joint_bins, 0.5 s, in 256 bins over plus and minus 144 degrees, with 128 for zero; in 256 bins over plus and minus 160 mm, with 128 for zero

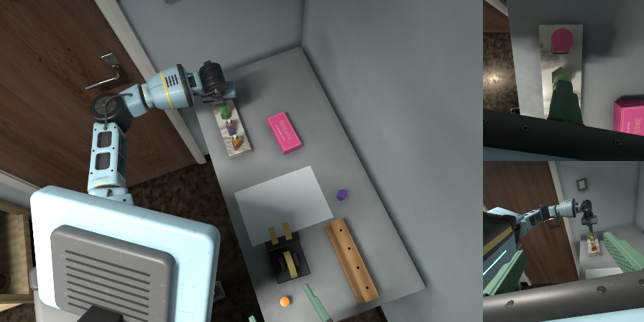R joints 74 31 -22 121 -64 65 -21, 378 -53 441, -15 99 -7, 99 15 -2, 110. L joints 81 83 -63 87 -105 84 79, 431 635 124, 5 20 -98, 97 -25 -1, 0. Torso joints 439. Base. Camera 388 -40 1171, 3 38 -92, 94 -34 -11

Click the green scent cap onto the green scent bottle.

128 128 128 128 128 128 128 255 128 128 128 128 128 129 128 1 128 128 128 128
